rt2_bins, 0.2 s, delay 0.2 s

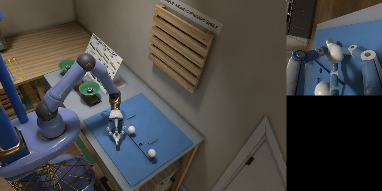R 363 -221 70, -40 -76 -52, 26 45 -85, 35, tips 0 -24 146, 23 13 146, -23 13 146. Base. Camera -50 -908 1200, 46 54 -70, 81 -58 8

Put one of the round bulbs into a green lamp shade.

0 128 145 151 135 133 131 219 128 128 128 128 128 128 128 128 128 128 128 128
